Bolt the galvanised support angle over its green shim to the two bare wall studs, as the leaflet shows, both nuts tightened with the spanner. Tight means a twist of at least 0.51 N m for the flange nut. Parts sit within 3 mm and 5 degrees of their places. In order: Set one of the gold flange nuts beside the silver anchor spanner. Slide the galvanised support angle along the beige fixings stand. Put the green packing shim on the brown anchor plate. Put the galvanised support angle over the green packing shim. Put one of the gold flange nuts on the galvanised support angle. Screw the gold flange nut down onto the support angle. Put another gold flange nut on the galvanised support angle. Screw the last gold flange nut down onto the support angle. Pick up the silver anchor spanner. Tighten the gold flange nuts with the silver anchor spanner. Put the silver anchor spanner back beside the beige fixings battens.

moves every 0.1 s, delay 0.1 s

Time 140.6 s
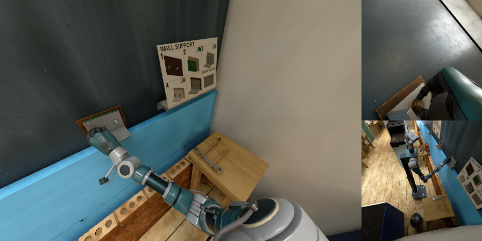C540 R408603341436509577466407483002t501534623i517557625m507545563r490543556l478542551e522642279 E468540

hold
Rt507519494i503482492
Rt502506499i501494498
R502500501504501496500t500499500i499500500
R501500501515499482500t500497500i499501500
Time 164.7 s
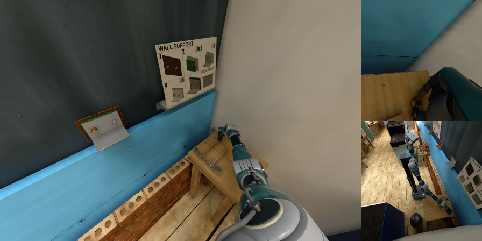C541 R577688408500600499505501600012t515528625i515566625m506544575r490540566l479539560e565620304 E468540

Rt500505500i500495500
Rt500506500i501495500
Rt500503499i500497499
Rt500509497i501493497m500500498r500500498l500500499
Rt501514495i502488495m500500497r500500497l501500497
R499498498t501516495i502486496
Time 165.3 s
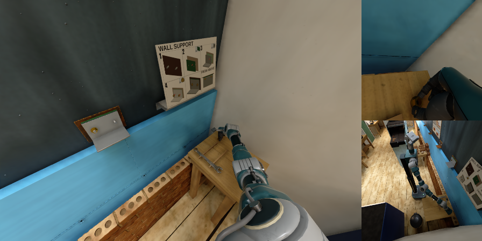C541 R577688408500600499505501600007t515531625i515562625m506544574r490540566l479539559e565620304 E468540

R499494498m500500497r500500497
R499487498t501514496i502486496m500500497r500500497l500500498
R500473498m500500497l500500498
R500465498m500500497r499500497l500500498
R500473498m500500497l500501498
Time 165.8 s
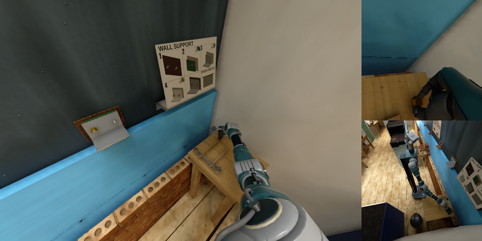C541 R577684408500600499505501600005t515533624i515561625m507544569r491540561l479539555e567621302 E468540

R499488498m500500497r500501497l500501498
R499498498
Rm500500497r500501498l500501498
R498497498501498500500
R489488495504487498500
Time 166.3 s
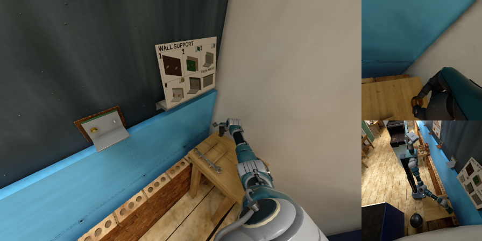C541 R577677408500600499505501600005t515533624i515561625m507544565r490541557l478541552e569620301 E468540

R478478491507476496500m500501498r500501499l500501499
R472471488510470495500
R471470486511469495500
R471469485513470495500r499502499
R470470484513470494500e514502484
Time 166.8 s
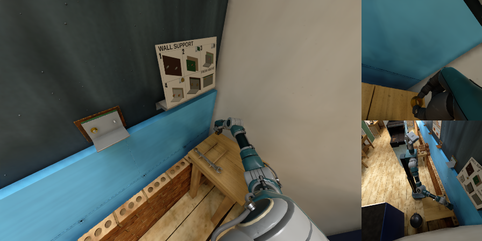C541 R566666404505599515462488592006t515533624i515561625m507545562r490542556l478542551e578623292 E468540

R470469481514470494500e513502484
R470468479515471494500
R469467476516471493500
R469466473517472493500
R467465470518472493500
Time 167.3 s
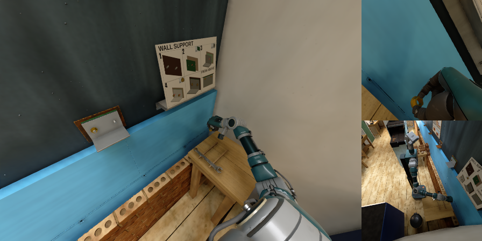C541 R552651396502592539424476561006t515533624i515561625m507545562r490543556l478542551e583623285 E468540

R466465469519473493500
R463465467519474492500
R461466465520475492500
R459467463521475491500
R457468462522476491500
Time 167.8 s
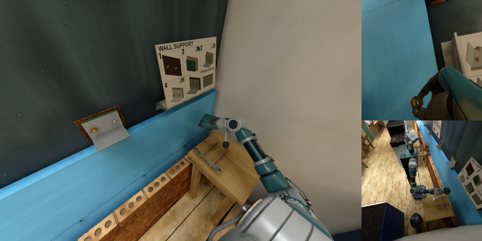C541 R534633382489575566404476511006t515533624i515561625m507545562r490543556l478542551e589623277 E468540

R453469462522477490500
R450472463523479489500
R448474465524480488500e498499505
R446477466524481487500e496499510
R444480468524482486500e494497518
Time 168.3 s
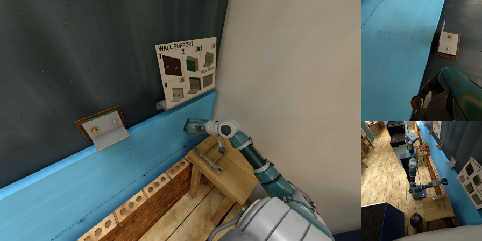C541 R507616363470545584406503465006t515533624i515561625m507545562r490543556l478542551e590622276 E468540

R442483469525484486500e490496525
R441485472525484485500e482498531
R440487474524485484500e472501535
R439490476524485483500e463503537
R439492477524486483500e455504537
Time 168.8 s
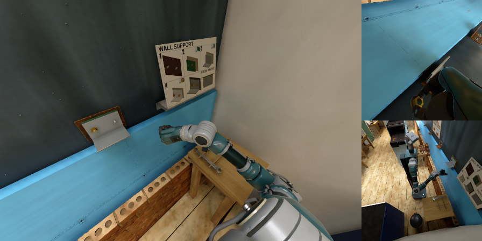C541 R480608351456520587423541452006t515533624i515561625m507545562r490543556l478542551e582622289 E468540

R439492479524486482500e448503536
R439493481522486481500e443499534
R441494486520487482500e444495530
R446495493516489485500e449492525
R457497506510493491500e460491519
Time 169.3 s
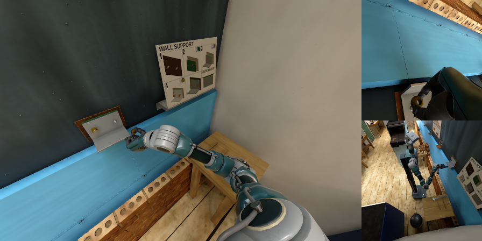C541 R448604341439502579454580461006t515533624i515561625m507545562r490543556l478542551e555623306 E468540

R466499519504496496500e471492513
R472500527
R475499527
R484499517
hold
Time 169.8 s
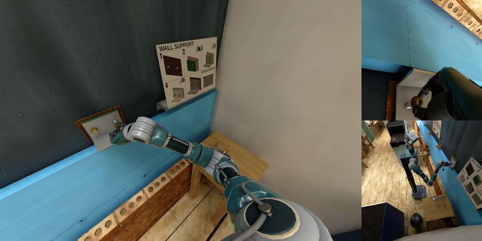C541 R430604350433501574463587466006t515533624i515561625m507545562r490543556l478542551e538619313 E468540

Rt502513496
hold
hold
hold
R499500499
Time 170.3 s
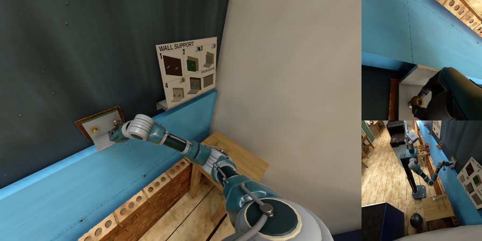C541 R429603352433501574463586466006t516533624i515561625m507545562r490543556l478542551e537618314 E468540

R499501498
hold
hold
hold
R498498501
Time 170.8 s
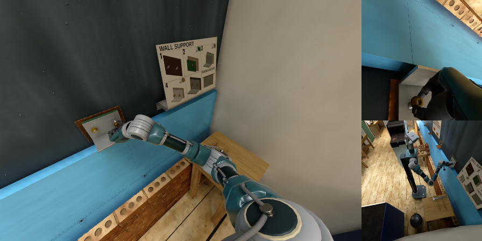C541 R429604352433501574463586466006t516533624i515561625m507545562r490543556l478542551e538618314 E468540

R496498503501501500500
R496498503
R497499501
R497499501
R497500502
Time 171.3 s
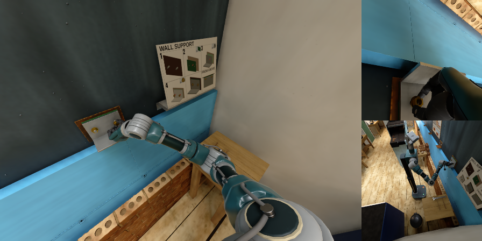C541 R428603354434500575463587467006t516533624i515561625m507545562r490543556l478542551e536618314 E468540

R497499501
hold
hold
hold
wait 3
R501499498
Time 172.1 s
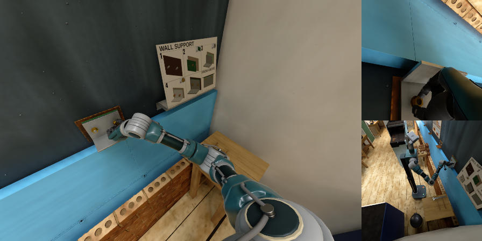C541 R427603354434500575463587467006t516533624i515561626m507545562r490543556l478542551e535618314 E468540

hold
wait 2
R498499500t502519493i504479492
R497499501498500503500t502521493i504478491
R497499501485500517500t502522492i504476490e503513489
R498499500471499533500
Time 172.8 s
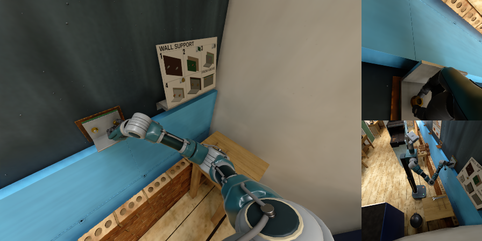C541 R426603355434500575462586466005t516533624i516561626m507545562r490543556l478542551e535618314 E468540

R499499500463499543500e510532469
R499499500461500545500t503523492
R499499499461500545500e501531462
R499498499461500545500
R499499500461501545500e482529455
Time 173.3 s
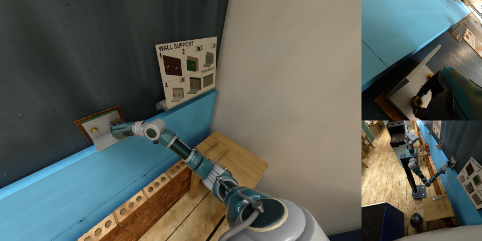C541 R426603355433501574426512433005t514532625i518560625m507545562r490543556l478542551e538632300 E468540

R500499500461501544500t505524491i501479491e463530443
R500500500462501544500
R500500500464501542500e442515436
R500500500476501528500
hold
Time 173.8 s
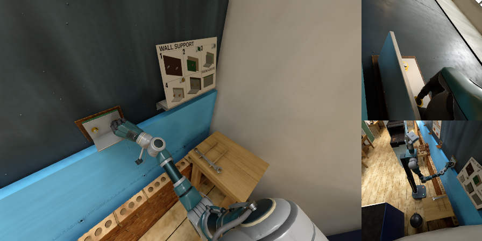C541 R426603356433501574453422459006t515532625i515560625m507545562r490543556l478542551e521644272 E468540

hold
hold
R499499499497501497500t502512496i502489496e513500510
R499497498497501492500t499500500i500499500
R498497497510499480500t499499500i500501500
